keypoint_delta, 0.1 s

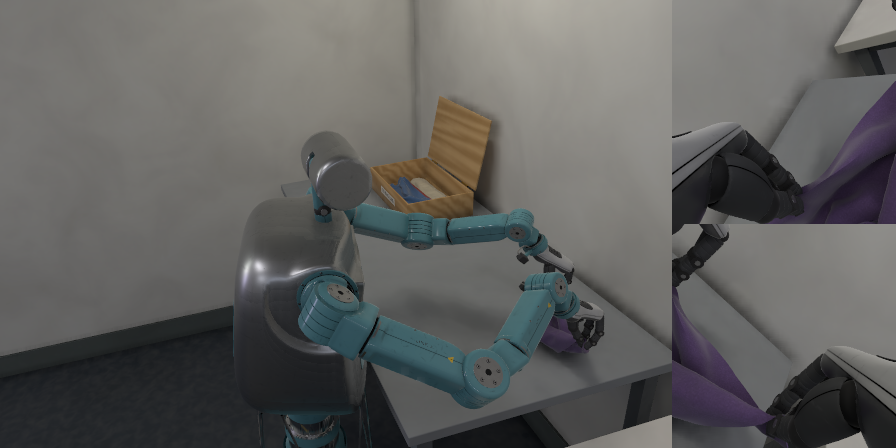R 509 864 1032, 10 100 2, 97 -10 22, 0, tips 14 42 124, 22 50 125, 2 46 125. L 523 872 1250, 0 100 0, -99 0 16, 0, tips 15 -40 126, 21 -51 126, 2 -49 125. Base. Camera 963, -4 44 90, 100 8 0

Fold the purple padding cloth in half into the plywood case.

R499484502496500500497500499t504529486i498482491m502491494 L494483503497500499506500498t504467485i498521490m502509495 B500500500
